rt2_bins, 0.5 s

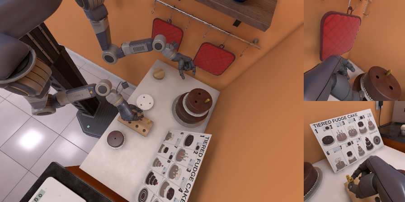R 419 -125 139, 65 30 -69, 43 -90 1, 1, tips 15 34 124, 16 57 125, 7 44 67, -10 40 59, -21 40 53. L 614 149 217, 53 -63 -56, -76 -65 0, 35, tips 15 -12 125, 15 -82 125, 6 -43 74, -10 -40 66, -21 -39 59. Base. Camera 461 -346 851, -1 40 -92, 96 25 10

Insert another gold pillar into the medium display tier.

0 186 167 182 128 129 146 255 129 129 127 128 128 128 128 129 126 128 129 127 128 129 127 128 128 128 128 128 128 162 128 128 128 128 128 128 128 128 128 128 128 128 128 128 128 128 128 128
